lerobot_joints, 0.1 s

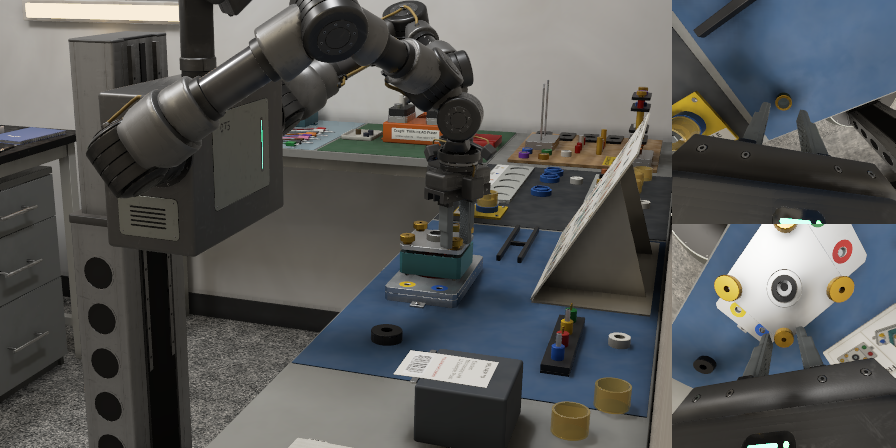R joints 129 -10 -130 86 -44 41 -141, 526 17 100, 0 0 -100, 50 87 0, 35. L joints 132 54 -135 124 -70 14 -65, 424 392 49, 0 0 -100, -62 -79 0, 38. Torso joints 576. Base. Camera 908 -1486 566, -36 89 -28, 93 37 0
{"right_j1.pos": 128.6, "right_j2.pos": -10.0, "right_j3.pos": -130.5, "right_j4.pos": 86.0, "right_j5.pos": -43.8, "right_j6.pos": 41.0, "right_j7.pos": -141.0, "right_grip.pos": 31, "left_j1.pos": 132.2, "left_j2.pos": 54.0, "left_j3.pos": -135.2, "left_j4.pos": 123.9, "left_j5.pos": -69.5, "left_j6.pos": 14.2, "left_j7.pos": -65.1, "left_grip.pos": 35, "t1.pos": 575.7, "forward.pos": 0.0, "left.pos": 0.0, "turn_left.pos": 0.0}

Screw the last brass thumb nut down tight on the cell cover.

{"right_j1.pos": 129.2, "right_j2.pos": -10.4, "right_j3.pos": -131.9, "right_j4.pos": 86.2, "right_j5.pos": -41.7, "right_j6.pos": 41.5, "right_j7.pos": -148.1, "right_grip.pos": 20, "left_j1.pos": 132.2, "left_j2.pos": 53.9, "left_j3.pos": -135.2, "left_j4.pos": 123.9, "left_j5.pos": -69.5, "left_j6.pos": 14.2, "left_j7.pos": -65.0, "left_grip.pos": 35, "t1.pos": 575.7, "forward.pos": 0.0, "left.pos": 0.0, "turn_left.pos": 0.0}
